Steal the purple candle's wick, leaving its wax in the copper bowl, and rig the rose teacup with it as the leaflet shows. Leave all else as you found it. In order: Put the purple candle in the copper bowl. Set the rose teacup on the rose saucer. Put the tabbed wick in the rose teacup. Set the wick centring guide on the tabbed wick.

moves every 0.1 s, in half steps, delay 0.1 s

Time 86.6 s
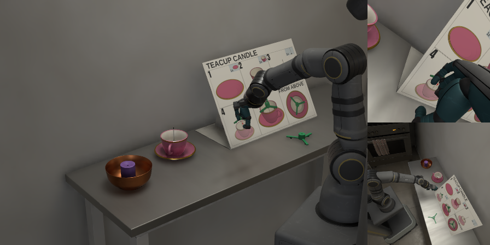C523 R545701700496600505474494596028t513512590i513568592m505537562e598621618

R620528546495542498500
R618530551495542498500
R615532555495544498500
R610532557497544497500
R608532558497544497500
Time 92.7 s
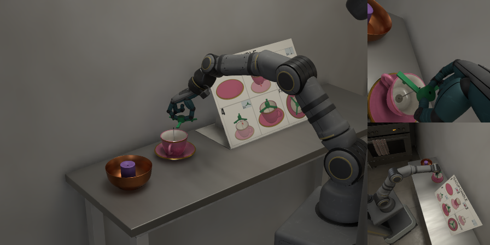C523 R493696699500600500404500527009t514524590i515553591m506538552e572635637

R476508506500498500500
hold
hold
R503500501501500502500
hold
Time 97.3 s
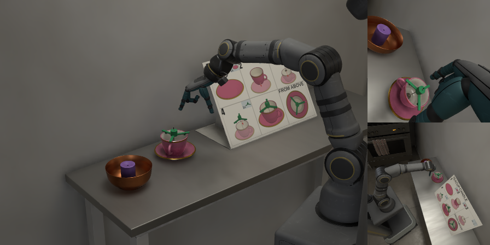C523 R506681687500600500403500525060t513489603i513588604m506536562e585625626

hold
hold
hold
hold
hold
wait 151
done
